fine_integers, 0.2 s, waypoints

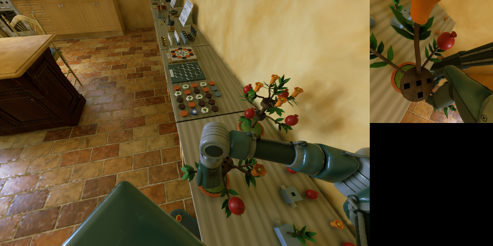R 296 63 1083, 30 32 -90, -67 -60 -44, 21, tips 15 29 124, 23 65 125, 6 65 125, -10 40 62, -22 39 56. Base. Camera 116 40 1594, 50 34 -79, 56 -83 0
29604,6251,108310,-24749,10841,-2045,2093,1500,2866,12397,2310,6454,12519,585,6464,12538,-1024,4050,6246,-2191,3887,5593,0,0,0

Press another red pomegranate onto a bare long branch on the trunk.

29036,6271,109193,-24751,10839,-2040,2164,1443,2852,12396,2411,6554,12519,663,6505,12533,-1024,4050,6446,-2091,3887,5793,3,-3,-4
